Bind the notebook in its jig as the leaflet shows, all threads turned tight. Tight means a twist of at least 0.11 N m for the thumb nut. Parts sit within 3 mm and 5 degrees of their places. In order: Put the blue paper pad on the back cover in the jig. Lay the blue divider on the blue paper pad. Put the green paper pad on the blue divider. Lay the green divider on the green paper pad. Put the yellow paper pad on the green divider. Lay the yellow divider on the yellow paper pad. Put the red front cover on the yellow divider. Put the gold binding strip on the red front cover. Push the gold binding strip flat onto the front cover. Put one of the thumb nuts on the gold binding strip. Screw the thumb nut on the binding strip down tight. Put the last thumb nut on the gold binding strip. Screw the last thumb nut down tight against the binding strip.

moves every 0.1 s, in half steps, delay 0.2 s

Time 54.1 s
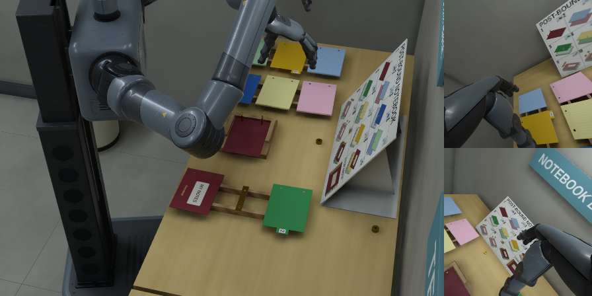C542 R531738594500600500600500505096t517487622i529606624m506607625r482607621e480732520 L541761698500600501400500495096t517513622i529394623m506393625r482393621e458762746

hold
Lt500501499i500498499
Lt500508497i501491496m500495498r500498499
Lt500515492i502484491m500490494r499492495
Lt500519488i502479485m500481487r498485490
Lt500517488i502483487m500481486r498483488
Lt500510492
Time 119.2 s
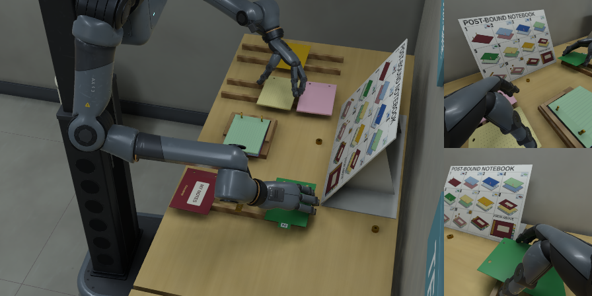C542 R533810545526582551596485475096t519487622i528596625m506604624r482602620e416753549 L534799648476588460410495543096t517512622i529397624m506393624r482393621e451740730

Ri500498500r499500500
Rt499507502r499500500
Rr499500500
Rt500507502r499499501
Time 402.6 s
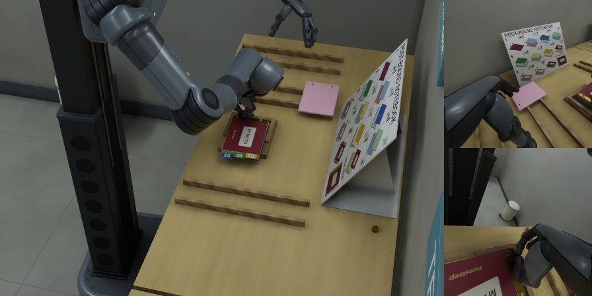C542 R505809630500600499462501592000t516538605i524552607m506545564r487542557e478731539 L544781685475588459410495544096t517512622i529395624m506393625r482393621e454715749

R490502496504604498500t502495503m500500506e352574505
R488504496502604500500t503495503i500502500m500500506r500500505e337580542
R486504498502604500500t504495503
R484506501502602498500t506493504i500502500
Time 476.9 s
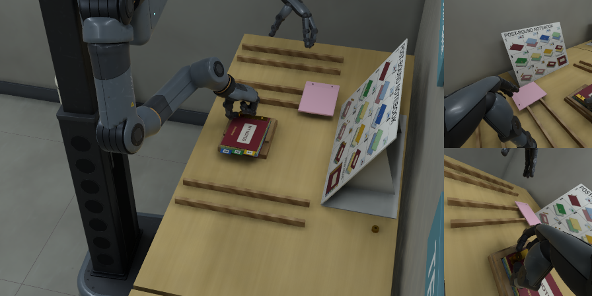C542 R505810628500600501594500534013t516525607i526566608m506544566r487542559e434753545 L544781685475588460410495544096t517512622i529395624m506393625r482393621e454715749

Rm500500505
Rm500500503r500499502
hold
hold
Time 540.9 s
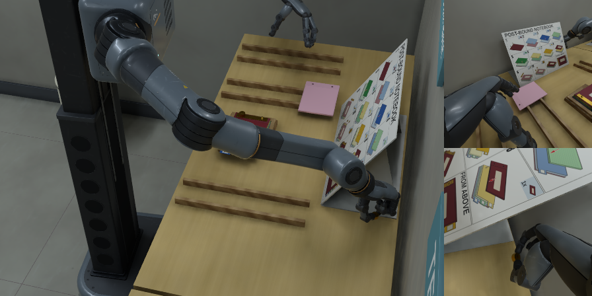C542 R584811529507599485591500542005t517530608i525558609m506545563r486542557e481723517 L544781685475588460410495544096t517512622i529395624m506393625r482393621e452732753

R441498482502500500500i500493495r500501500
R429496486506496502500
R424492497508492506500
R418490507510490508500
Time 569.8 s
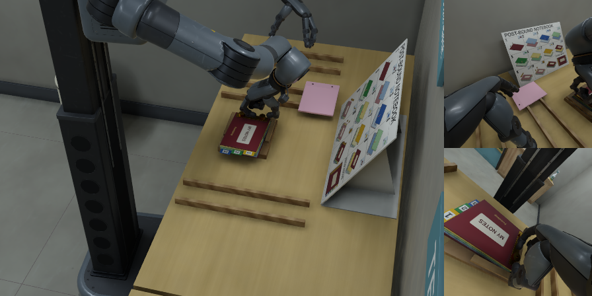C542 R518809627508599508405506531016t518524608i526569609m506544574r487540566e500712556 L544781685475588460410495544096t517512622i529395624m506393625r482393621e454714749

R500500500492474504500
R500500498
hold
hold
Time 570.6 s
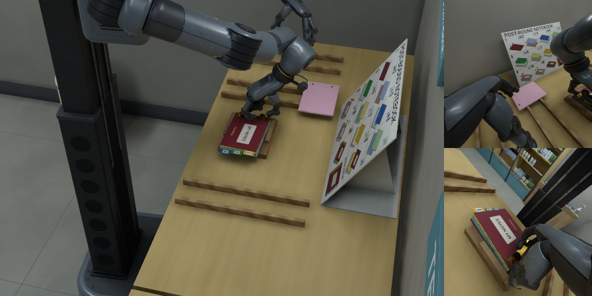C542 R517810626499600501400499493016t518524608i526569609m506544574r487540566e502713572 L544781685475588460410495544096t517512622i529395624m506393625r482393621e454714749

hold
hold
hold
hold
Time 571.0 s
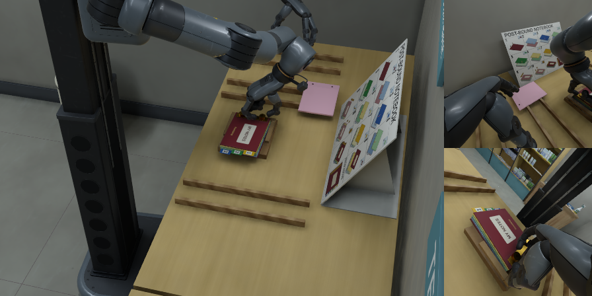C542 R517810627499600501400500493016t518524608i526569609m506544574r487540566e502713572 L544781685475588460410495544096t517512622i529395624m506393625r482393621e454714749

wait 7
R500500500
hold
hold
hold
hold
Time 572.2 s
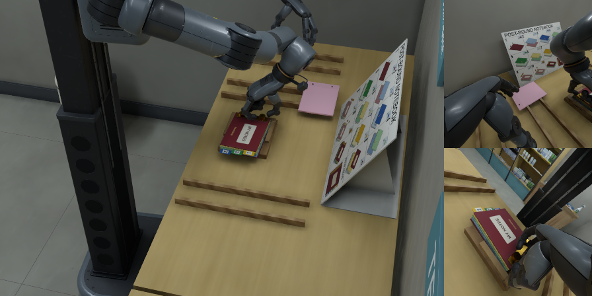C542 R517810627499600501400500493016t518524608i526569609m506544574r487540566e502713572 L544781685475588459410495544096t517512622i529395624m506393625r482393621e454714749

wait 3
R500500498t500501499i500499499
R500500496t500503499i500497499m500500499r500500499
Rt500505500i500495500m500500501r500500501
Rt499509500i499493501
Ri500496500m500500501r500500501
Rt500498500i500495500
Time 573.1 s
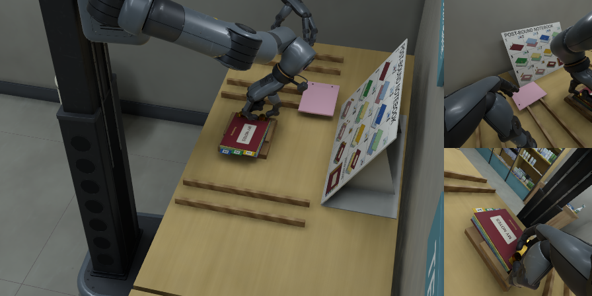C542 R517810626500600501400500493010t518528608i526565609m506544575r487540567e502713571 L544781685475588459410495544096t517512622i529395624m506393625r482393621e454714749

R500500500t501497499i500499499m500500499r500500499
Rt501500498i500497498m500500497r500500497
Ri500497497
Rt501503499i500496498m500500497r500500497
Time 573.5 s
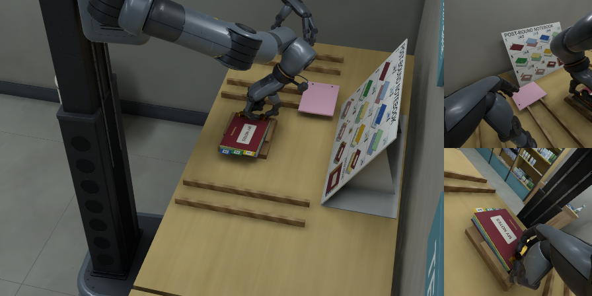C542 R518810626499600501400499493008t517528608i525561609m506544575r487540567e502713571 L544781685475588459410495544096t517512622i529395624m506393625r482393621e454714749

Rt500500499i500499500m500500497r500500497
R500500500500504500500t500502500i500497500m500500497r500500497
R500500500500526500500m500500497r500500497
R502500500500552500500m500500497r500500497e497500460
R504500500500578500500i500497499m500500497r500501498
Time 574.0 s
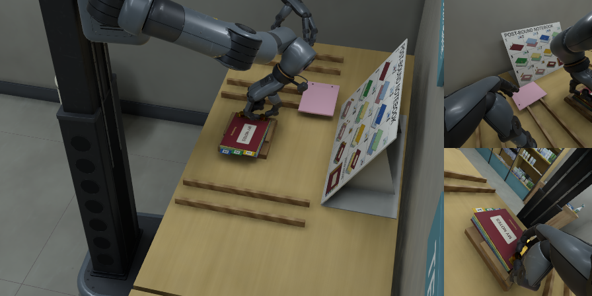C542 R518810626500600501400500495006t518529606i525560608m506544570r487540562e501713571 L544781685475588459410495544096t517512622i529395624m506393625r482393621e454714749

R504500500502594500500t501503499i500497499e489496418
R504502498502602500500t501504499i500496499m500501498r500501499
R506502498502604498500t501505499i500495498m500501498r500501498
R506502496502600498500m500501498e479478423
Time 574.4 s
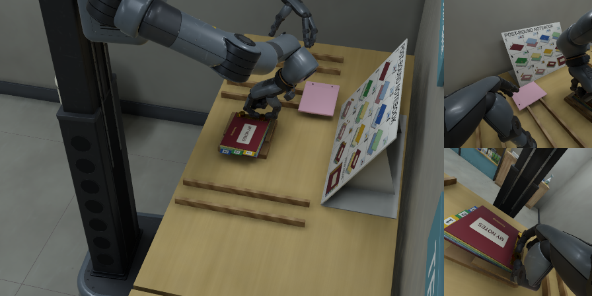C542 R518810626500600500412500547005t517530607i525559608m506544567r487541559e500713558 L544781685475588459410495544096t517512622i529395624m506393625r482393621e454714749

R506502494502594498500t501506498i500493497m500500498r500501498e492460444
R506502494502578498500
R504502494502560500500
R502502496502548500500e477512467
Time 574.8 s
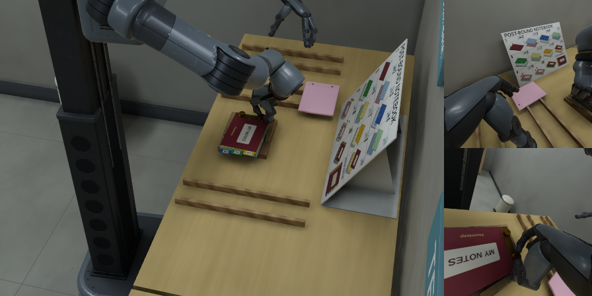C542 R519810626500600500469500595005t517531607i525559609m506545564r487542557e497708542 L544781685475588459410495544096t517512622i529395624m506393625r482393621e454714749

R498504498502544500500e440566450
R496504498502552500500
R496504496500564500500
R496504496500576500500
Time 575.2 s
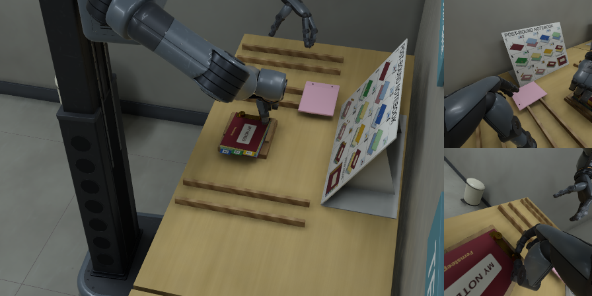C542 R520809626499600501509500600004t517531607i525558609m506545564r486543557e491710534 L544781685475588459410495544096t517512622i529395624m506393625r482393621e454714749

R496506496500588498500
R494506496498596498500t502505498i500494497
R494504494498588498500t501502499i500498499
R496506494500572498500t500499500i500501500
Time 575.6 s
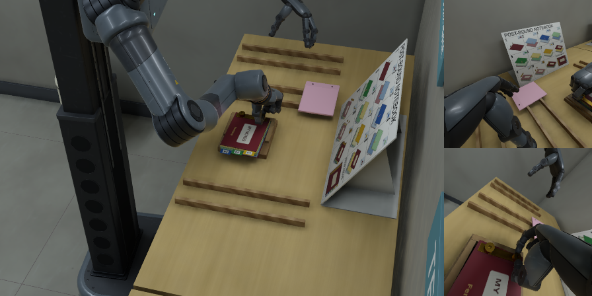C542 R520809625499600501561500579004t516531607i525558609m506545564r486543557e465735530 L544781685475588459410495544096t517512622i529395624m506393625r482393621e454714749

R496506496498546500500t500498500
R498504498498520500500t500498500i500502500
Rt500497500i500502500
R500502498500502500500t500495500i500505500m500500501
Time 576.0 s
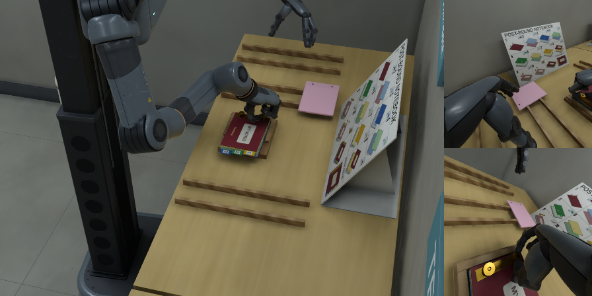C542 R520810623499600501594500535006t516530607i525560609m506545564r486543557e447749541 L544781685475588459410495544096t517512622i529395624m506393625r482393621e454714749

Rt501496501i501508500m500499505r500499505
Rt501498501i501505500m500500506
Rt501500501m500500506r500499505
Rm500500506r500499505
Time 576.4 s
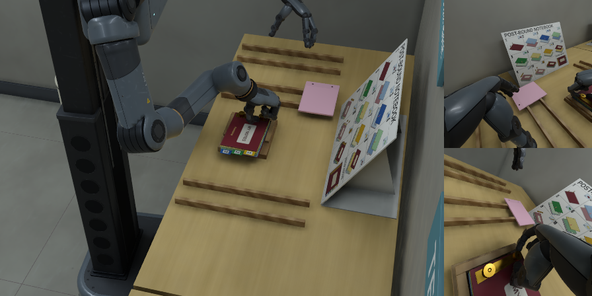C542 R520810623499600501594500534014t516525607i526566609m506544566r487542559e447749541 L544781685475588460410495544096t517512622i529395624m506393625r482393621e454714749

Rm500499505r500499505
hold
Rm500500502
hold
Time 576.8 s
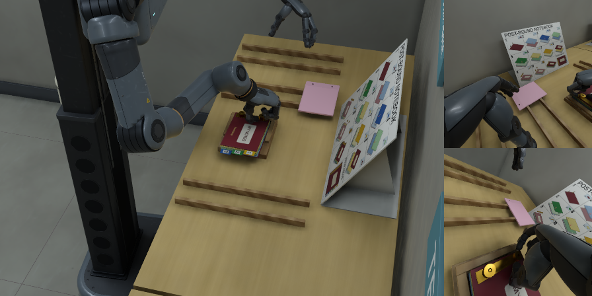C542 R520810623499600501594500534014t517525608i526567609m506544573r487541565e447749541 L544781685475588459410495544096t517512622i529395624m506393625r482393621e454714749

hold
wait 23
R500500500498474500500t500499500i500501500e527480475
R500500502498444500500
R502500502500420500500
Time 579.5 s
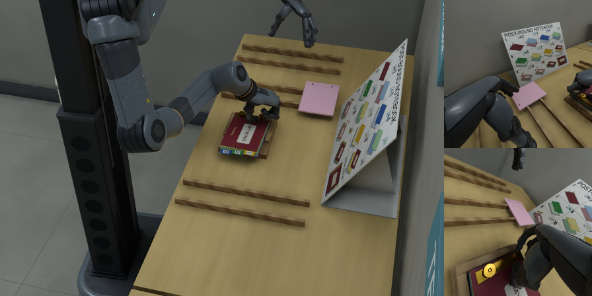C542 R520810623499600501594500534014t517525608i526567609m506544575r487541566e447749541 L544781685475588459410495544096t517512622i529395624m506393625r482393621e454714749

R502500502500404500500e616406446
R504498502500406500500
R504496500500416502500
R504496500500426502500
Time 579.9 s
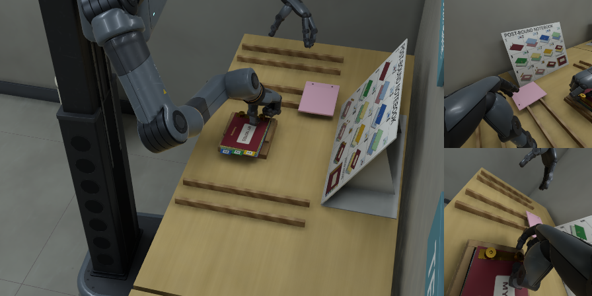C542 R519810625501600500554500584015t517524608i526568609m506544575r487541566e471730530 L544781685475588460410495544096t517512622i529395624m506393625r482393621e454714749

R504496498500438502500
R504498498500448502500e582412551
R504498498498450500500e546458542
R498498502498442500500e513508530
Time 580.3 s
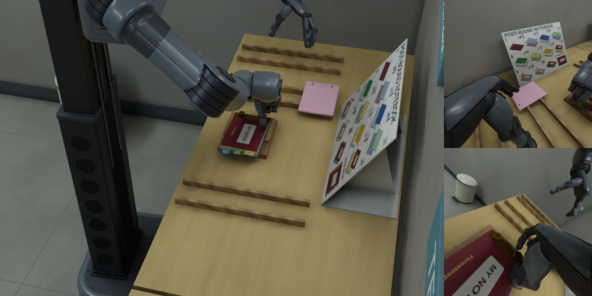C542 R519810626500600501508499600015t517524608i526568609m506544575r487541566e490711534 L544781685475588460410495544096t517512622i529395624m506393625r482393621e454714749

R494498504498428502500
R492498504500414504500
R494496506500404502500
R496498504498398500500
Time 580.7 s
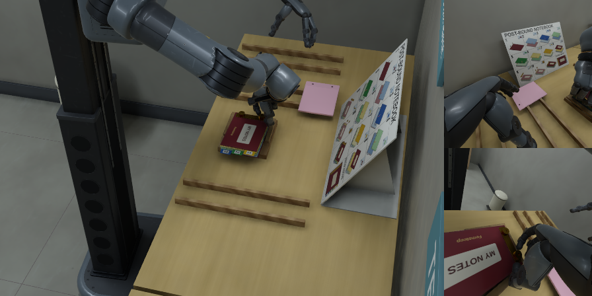C542 R519810626500600500456500590015t517524608i526568609m506544575r487541566e496711545 L544781685475588460410495544096t517512622i529395624m506393625r482393621e454714749

R496498502496394500500e525504595
R498498500496398500500
R498498498496414500500
R498500498498432500500e508494560
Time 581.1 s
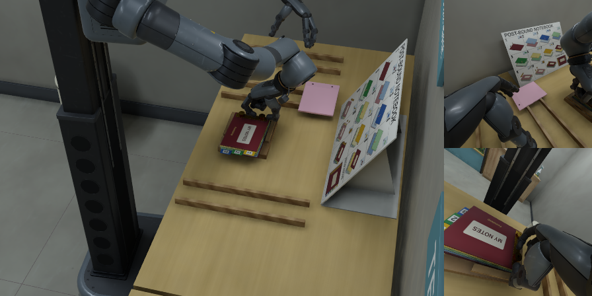C542 R518810626500600501410500543015t517524608i526568609m506544575r487541566e500713559 L544781685475588460410495544096t517512622i529395624m506393625r482393621e454714749

R500500498498462500500
hold
hold
hold
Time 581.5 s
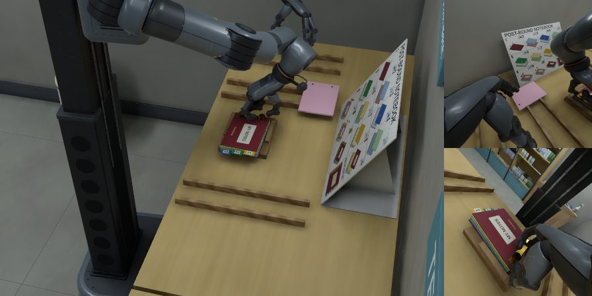C542 R517810626499600501400499493015t517524608i526568609m506544575r487541566e502713572 L544781685475588459410495544096t517512622i529395624m506393625r482393621e454714749

hold
hold
R500500500500498500500
hold
hold
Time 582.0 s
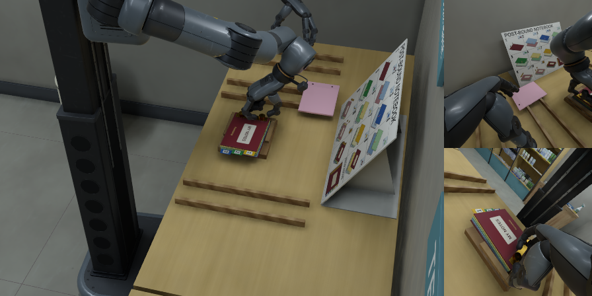C542 R518810626499600500400500493015t517524608i526568609m506544575r487541566e502713572 L544781685475588459410495544096t517512622i529395624m506393625r482393621e454714749

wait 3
R498500500t500501500
R498502500t501503499i500497499m500500499r500500499
Rt500502500i500498500m500501500r500500501
Rt500504500i499495500m500500501
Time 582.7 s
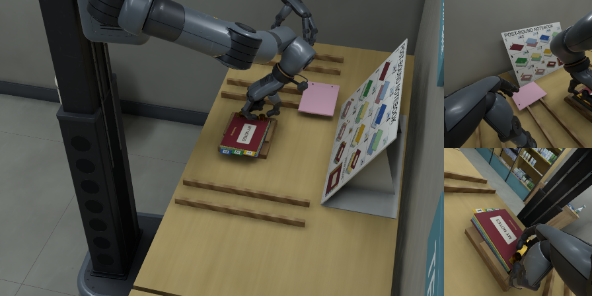C542 R517810626499600500400500493015t517525608i526568609m506544575r487541566e502713572 L544781685475588459410495544096t517512622i529395624m506393625r482393621e454714749

Rm500500501r500500501
Rt500503500i500495500
Rt500502500i500495500
Rt500502500
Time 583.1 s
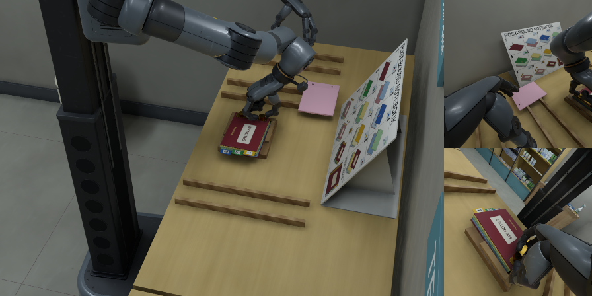C542 R517810626499600500400500493009t517528608i525563609m506544575r487541567e501713572 L544781685475588459410495544096t517512622i529395624m506393625r482393621e454714749

Rt500499499i500499499m500500499r500500499
Rt501502498i500497498m500500497r500500497
Rt501506497i500495496
R500500500500506500500i500495497m500500497r500500497
R500498502500526500500t500507498i499494497m500500497r500500497
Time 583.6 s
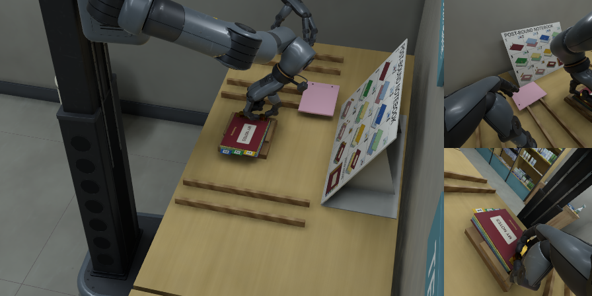C542 R517810626499600500400500493006t518529607i525560608m506544574r487541565e501713572 L544781685475588459410495544096t517512622i529395624m506393625r482393621e454714749

R500498502502552500500m500500497r500500497
R502500500502578500500i499493498m500500497r500500497
R504500500502594498500t502506498m500500497r500500497e487496416
R506500498500602498500m500500497
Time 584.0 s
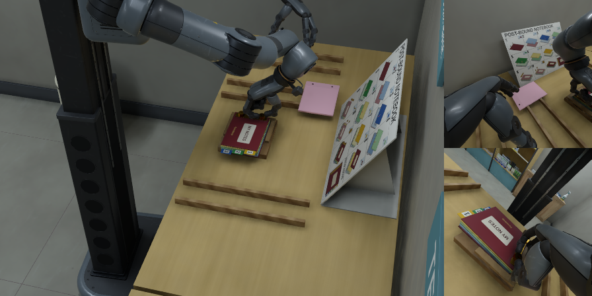C542 R518810627500600500405499530004t516531607i525559608m506544569r487541561e500714563 L544781685475588459410495544096t517512622i529395624m506393625r482393621e454714749

R506500498502604500500m500500497r500501497e479488413
R506502496502598500500t503507498i500492497m500500497
R506502494500592498500
R506502494502582498500m500501498r500501499
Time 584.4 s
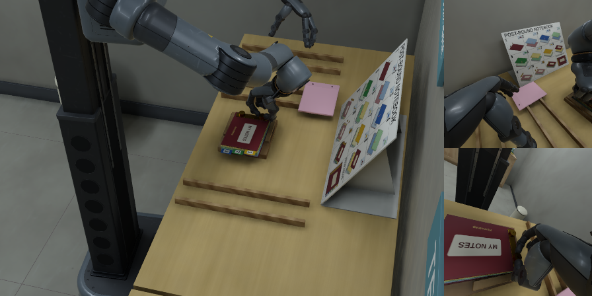C542 R519809627500600500445500583004t516532607i525559609m506544566r487541558e497712549 L544781685475588459410495544096t517512622i529395624m506393625r482393621e454714749

R504502494502568500500e472502455
R502502496502560500500t502506498i500493496r500501499e448544454
R498502498502562500500t501505498
R496502498502568498500
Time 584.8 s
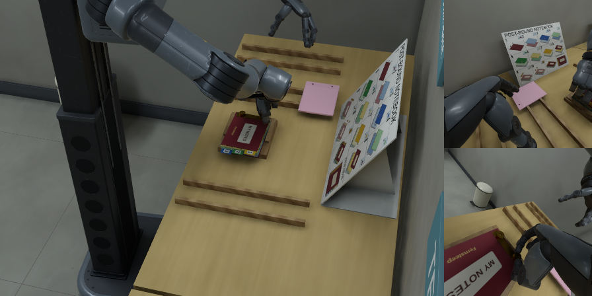C542 R519809626499600500506500600004t517532607i525559609m506545564r486543557e490712534 L544781685475588459410495544096t517512622i529395624m506393625r482393621e454714749

R498502498500576498500t502504499i500494497
R498502498500586498500
R498502498500596498500i499495497
R498502496498590498500t501502499i500498499
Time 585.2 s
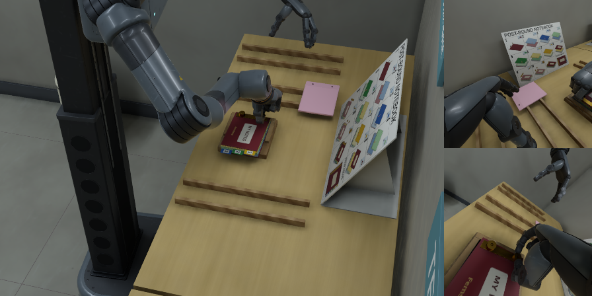C542 R520809625499600501559500580004t516531607i525558609m506545564r486543556e465735531 L544781685475588459410495544096t517512622i529395624m506393625r482393621e454714749

R498500496498576498500t500500499i500501500
R500500498498548498500t500499500i500501500
R500502500498520498500t499500500
R500504500498488498500t500499500
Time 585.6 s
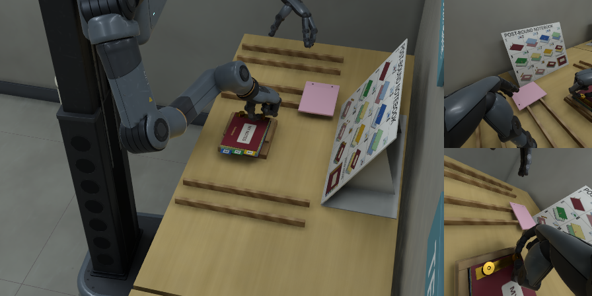C542 R520809624499600501592500539005t516531607i525559609m506545564r486543556e449748539 L544781685475588459410495544096t517512622i529395624m506393625r482393621e454714749

R500502500500458500500t500498500i500502500e541470463
R502502502500428500500t501491501i501510499m500499503r500499503
R502502504498408500500t501491502i501511499m500500506r500499505
R502500502500406502500t501496500i501507500m500500506r500499505
